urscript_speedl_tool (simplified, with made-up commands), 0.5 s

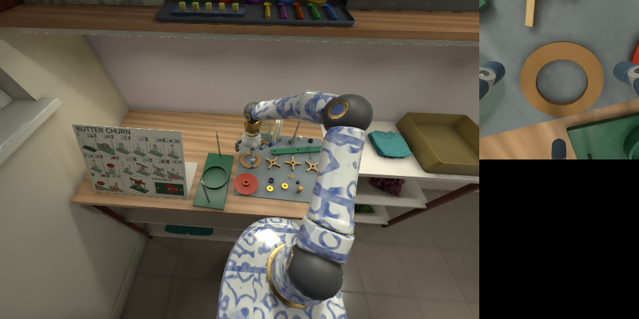R 52 685 522, 0 100 0, -82 0 -58, 118, tips 0 -67 147, 58 34 147, -58 33 147. Base. Camera 737, 0 81 58, 100 0 0

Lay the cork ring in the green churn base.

speedl(in_tool([0.007, 0.003, 0.064, 0.00, 0.00, 0.00]), a=5)
rq_move(42)
set_thumb([0.000, 0.000, 0.000])
set_index([0.000, 0.000, 0.000])
set_middle([0.000, 0.000, 0.000])
set_base([0.000, 0.000, 0.000])
